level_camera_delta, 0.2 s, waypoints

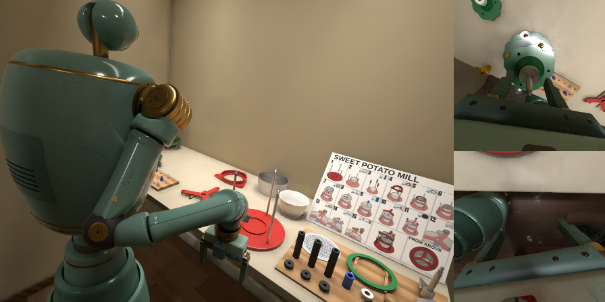R 44 509 473, 0 100 0, 91 0 -42, 110. L -403 314 1131, 0 100 0, 93 0 -38, 62. Base. Camera 508, 4 32 95, 99 -11 0

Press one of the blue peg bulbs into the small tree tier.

R500500500 L504483491500502500500 B500500500
